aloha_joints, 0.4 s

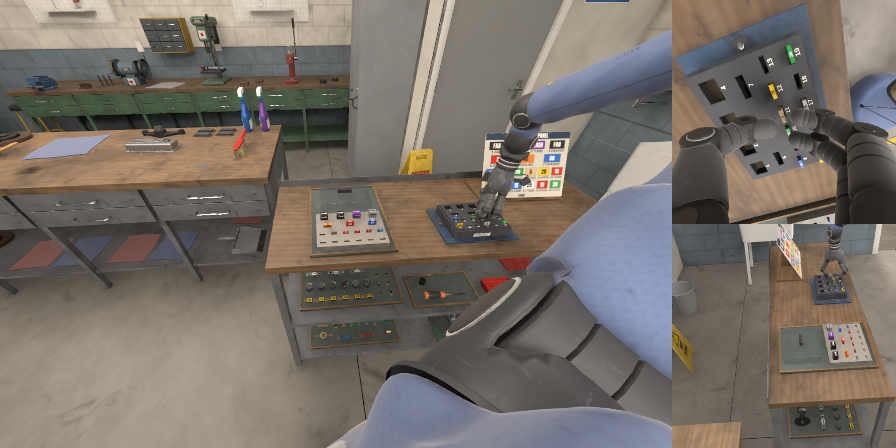R joints 15 123 -53 101 -49 28 -34, 350 -895 76, 1 7 -100, -57 82 5, 12, tips 0 -18 159, 15 17 160, -15 16 160. Torso joints 647. Base. Head -37 40. Camera 119 -61 612, 61 -46 -65, -61 -80 0
[0.258, 2.143, -0.928, 1.770, -0.852, 0.486, -0.587, 0.08, 0.000, -0.018, 0.159, 0.015, 0.017, 0.160, -0.015, 0.016, 0.160, 0.647, 0.000, 0.000, 0.000, -0.650, 0.700]

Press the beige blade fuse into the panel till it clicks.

[0.204, 2.157, -0.892, 1.798, -0.901, 0.469, -0.587, 0.08, 0.000, -0.018, 0.159, 0.015, 0.017, 0.160, -0.015, 0.017, 0.160, 0.647, 0.000, 0.000, 0.000, -0.648, 0.701]
